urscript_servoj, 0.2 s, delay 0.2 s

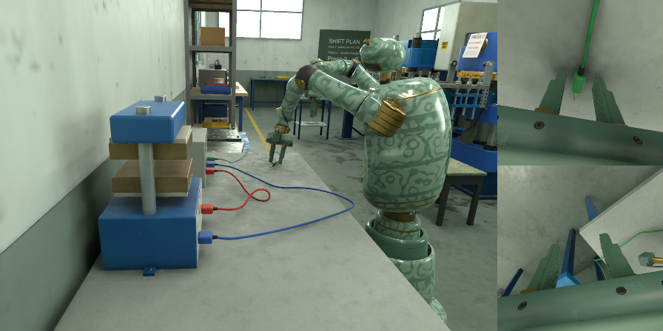R joints 146 49 -111 121 -94 105 -147, 421 -203 203, 0 0 -100, 0 100 0, 50. L joints 131 -11 -139 81 145 -79 172, 529 43 21, 6 36 -93, -99 16 0, 34. Torso joints 212. Base. Camera 131 1466 441, 33 -90 -29, -94 -35 3
servoj([2.5456, 0.8492, -1.9323, 2.1144, -1.6459, 1.8344, -2.5609]) # right
rq_move(139) # right
servoj([2.2872, -0.1940, -2.4258, 1.4126, 2.5358, -1.3836, 3.0049]) # left
rq_move(176) # left
set_torso([0.212])
set_base([0.000, 0.000, 0.0000])

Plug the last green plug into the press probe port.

servoj([2.2766, -0.1857, -2.4316, 1.4193, 2.5158, -1.3643, 3.0033]) # left
set_base([0.000, 0.000, 0.0001])
